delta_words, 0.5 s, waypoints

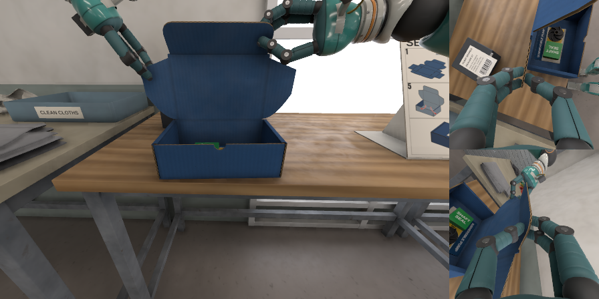R 76 -49 385, -97 11 23, -1 -92 40, 0, tips 0 -6 143, 12 12 147, -12 5 144. L -170 13 409, 48 85 23, 21 14 -97, 0, tips 0 7 143, 12 -6 144, -12 -8 145. Base. Head -1 26. Camera 198, 0 44 90, 100 0 0

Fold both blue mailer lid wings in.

R down 36 near 6 tipaway 48 tipleft 1 open 1t500517490i500478489m500491495 L up 1 tipaway 0t500482490i500512494m500515493 B500500500
